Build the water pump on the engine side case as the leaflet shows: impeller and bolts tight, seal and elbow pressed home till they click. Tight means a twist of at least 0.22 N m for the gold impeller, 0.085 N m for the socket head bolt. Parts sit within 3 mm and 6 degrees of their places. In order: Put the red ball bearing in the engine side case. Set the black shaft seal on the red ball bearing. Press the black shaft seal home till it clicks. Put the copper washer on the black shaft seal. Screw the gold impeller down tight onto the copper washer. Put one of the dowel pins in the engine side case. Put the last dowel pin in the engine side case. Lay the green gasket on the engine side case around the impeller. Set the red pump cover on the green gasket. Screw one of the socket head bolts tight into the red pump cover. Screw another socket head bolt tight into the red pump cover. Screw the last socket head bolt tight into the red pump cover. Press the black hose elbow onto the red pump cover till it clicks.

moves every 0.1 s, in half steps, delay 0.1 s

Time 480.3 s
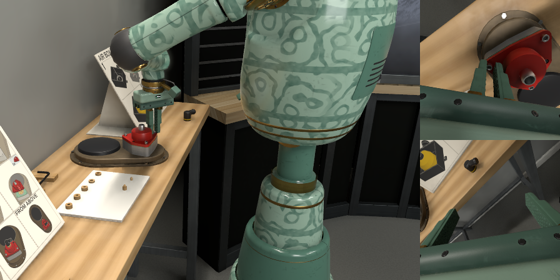C522 R534621649423562515547539579110e635546647 L461626577500600500421500439012e456551507

hold
L497500498
hold
hold
L498500499499516502500
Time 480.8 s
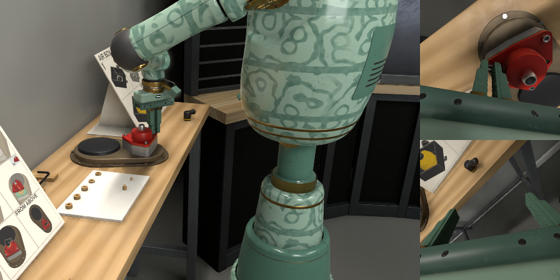C522 R534621649423562515547539579110e635546647 L461626577500600500421500439008e457551507

L498500499499534502500
L498500499500554500500
L498500499500568500500
L498498499500574500500
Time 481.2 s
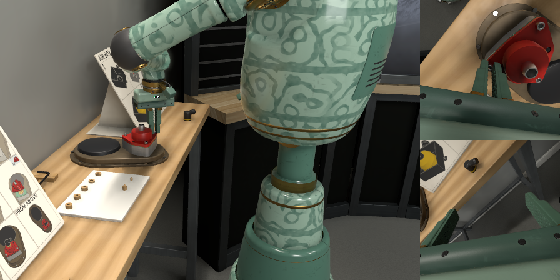C522 R534621649423562515547539579110e635546647 L461626577500600500405500470008e457551507

L498498499500574500500
L498498499500574500500
L498498499500572500500
L498498499500574500500
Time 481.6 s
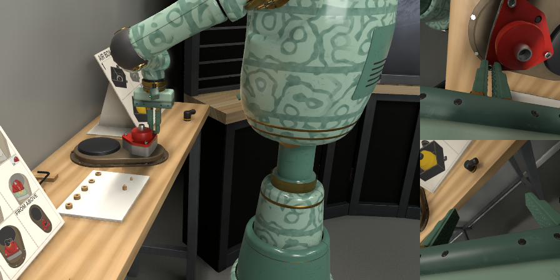C522 R534621649423562515547539579110e635546647 L461626577500600500403500523008e456551507

L498498499500574500500
L498498499500574500500
L498498499500574500500
L498498499500574500500
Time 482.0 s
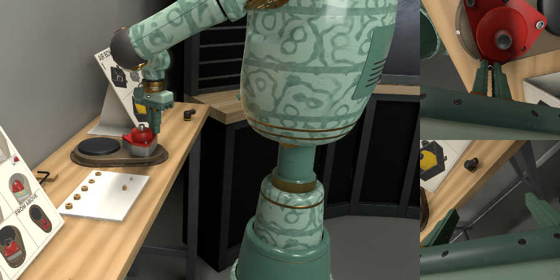C522 R534621649423562515547539579110e635546647 L461626577500600500429500570008e456551508

L498498499500574500500
L498498499502574501500
L498498499502574501500
L498498499499574502500
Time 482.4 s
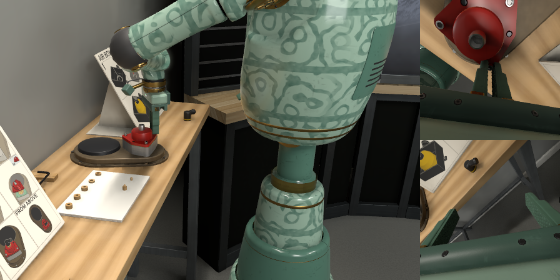C522 R534621649423562515547539579110e635546647 L461626577500600501475499597008e456550507

L498498499499574502500
L498498499500574500500
L498498499500574500500e496492502
L498498499500574500500
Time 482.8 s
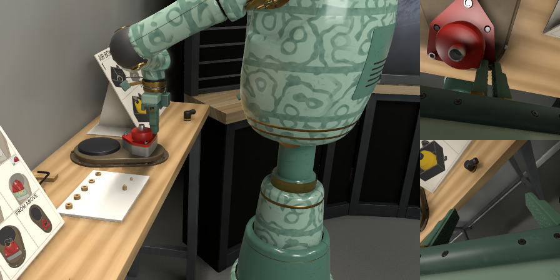C522 R534621649423562515547539579110e635546647 L461626577500600500528500596008e456550508

L498498499500574500500
L498498499500572500500
L498498499500574500500
L498498499500574500500
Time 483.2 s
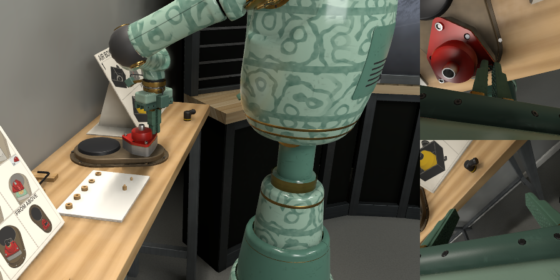C522 R534621649423562515547539579110e635546647 L461626577500600500573500568008e456549508

L498498499500574500500
L498498499500574500500
L498498499500574500500
L498498499500574500500
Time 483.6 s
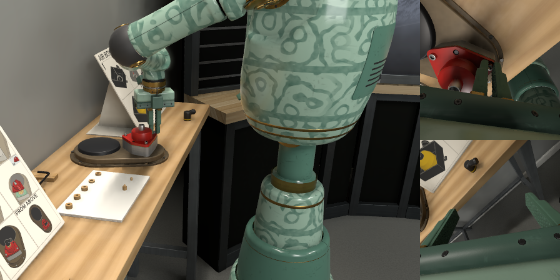C522 R534621649423562515547539579110e635546647 L461626577500600500598500521008e456549508

L498498499500572500500
L500498500500574500500
L500498500500570500500
L500498500500546500500
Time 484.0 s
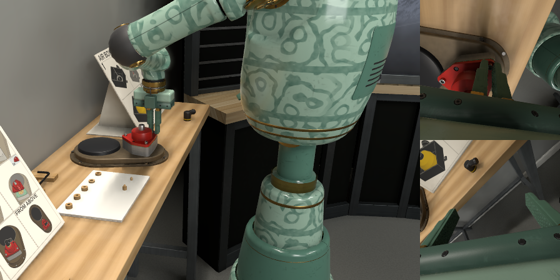C522 R534621649423562515547539579110e635546647 L461626577499600500595501469008e456549508

L500500500500474500500
L500500500500460500500
hold
hold
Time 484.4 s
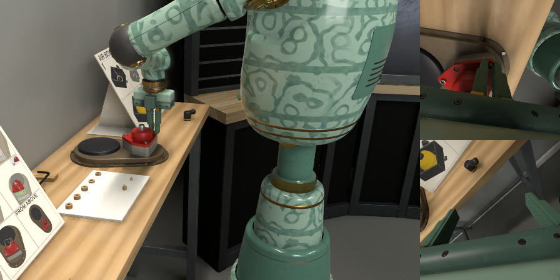C522 R534621649423562515547539579110e635546647 L461626577500600500598500480008e456549508

hold
L500500500500524500500
L500500500500546500500
L500500500500538500500
hold
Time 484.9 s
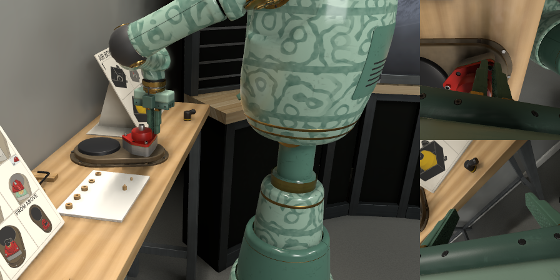C522 R534621649423562515547539579110e635546647 L461626577499600500592500460009e456549508

hold
hold
L501500498500500500510
L501500498500500500504
L500500500500480500500
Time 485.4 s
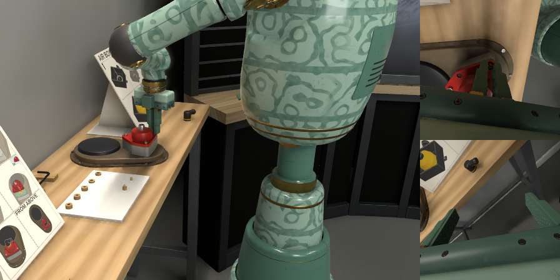C522 R534621649423562515547539579110e635546647 L461626577500600500591500459018e456549508

L500498500500442500500
L500498500500414500500
L501498498500404500500
L501498498500404500500
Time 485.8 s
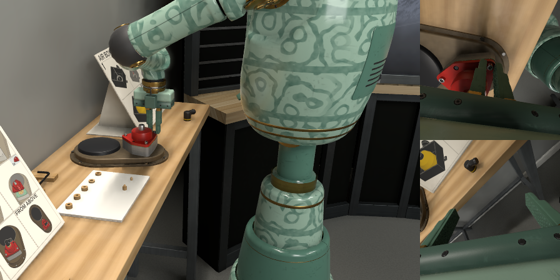C522 R534621649423562515547539579110e635546647 L461626577500600500600500502012e456549508

L500498500502406501500
L500500500499426502500
L500500500500462500500
hold
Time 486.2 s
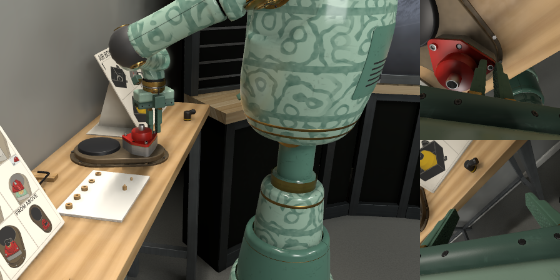C522 R534621649423562515547539579110e635546647 L461626577500600500582500557012e456550508

hold
L501500498500500500487
hold
hold
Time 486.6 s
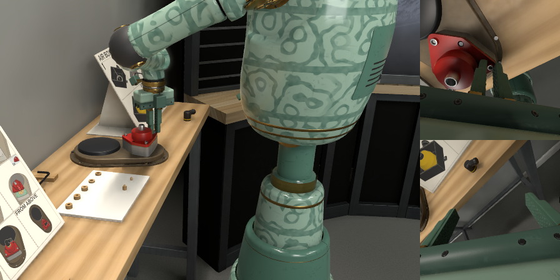C522 R534621649423562515547539579110e635546647 L461626577500600500581500558009e456550508

hold
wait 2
L498500499499518502500
L498500499499534502500
L498500499500548500500
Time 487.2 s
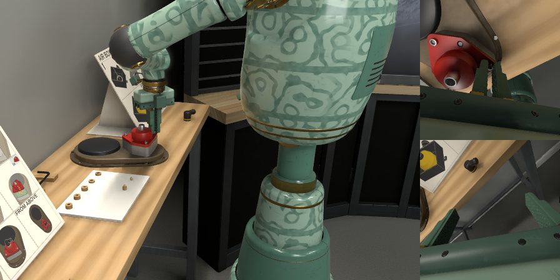C522 R534621649423562515547539579110e635546647 L461626577499600500586500552009e456550508

L500500500500492500500
hold
hold
hold
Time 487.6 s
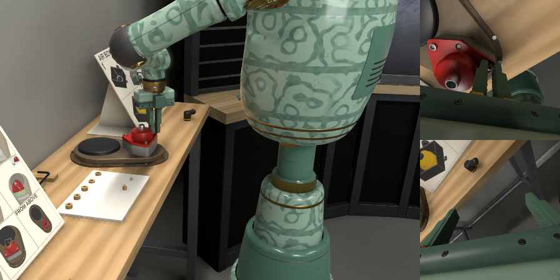C522 R534621649423562515547539579110e635546647 L461626577499600500586501552009e456550508

hold
L500500500500524500500
L500500500500546500500
L501500498500538500500
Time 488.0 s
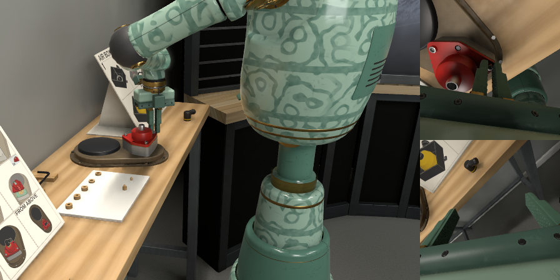C522 R534621649423562515547539579110e635546647 L461626577499600500593501538009e456550508

hold
hold
hold
L500500500500516500500
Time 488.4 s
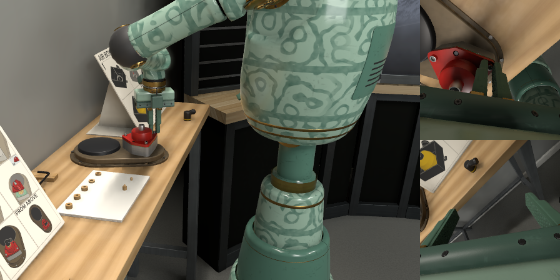C522 R534621649423562515547539579110e635546647 L461626577499600500595501531009e456550508

L500500500500528500500
L500500500500522500500
hold
hold
